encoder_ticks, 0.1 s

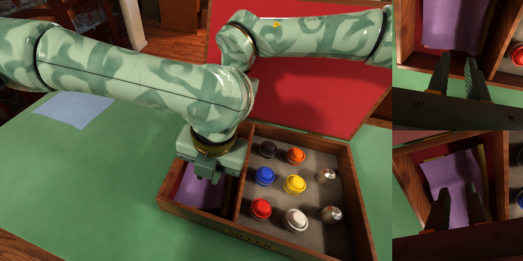R joints 114 28 -105 93 -110 96 -121, 538 -126 133, 1 0 -100, -42 -91 0, 21. L joints 114 3 -98 109 126 -95 108, 370 -51 135, 2 0 -100, -42 -91 -1, 21. Torso joints 238. Base. Head -6 49. Camera 188 -8 489, 66 -6 -75, -10 -100 0
3344,2371,855,3111,796,3140,668,21,3343,2085,928,3285,3483,964,3272,21,238,0,0,2048,1984,2602

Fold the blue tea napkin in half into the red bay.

3351,2357,858,3095,803,3149,661,56,3353,2101,933,3291,3498,958,3265,56,238,0,0,2048,1984,2602
